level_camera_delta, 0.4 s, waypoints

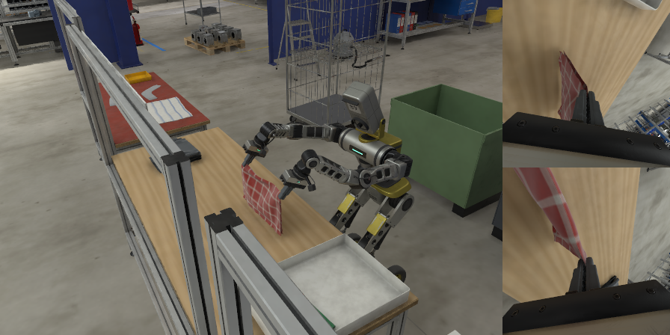R -84 951 1634, -55 83 0, -77 -50 -40, 3. L 72 952 1355, -55 83 2, -77 -50 -40, 3. Base. Camera 1977, -3 51 86, 100 6 0

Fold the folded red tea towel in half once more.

R499501500500500499498 L500500500500500500502 B500500500
